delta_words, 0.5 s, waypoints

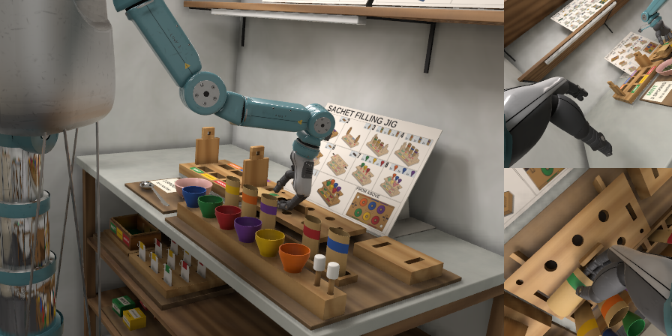R 100 422 1323, -56 63 53, 28 75 -60, 20, tips 15 29 125, 21 64 125, 4 64 125. L -473 263 1691, 50 86 14, -83 51 -23, 96, tips 15 12 123, 21 -106 124, 4 -106 125. Base. Camera 495, 2 26 97, 100 -7 0

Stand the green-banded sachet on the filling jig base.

R right 0 tipright 1 close 15t500509500i500493500m500492500 L up 1 B500500500
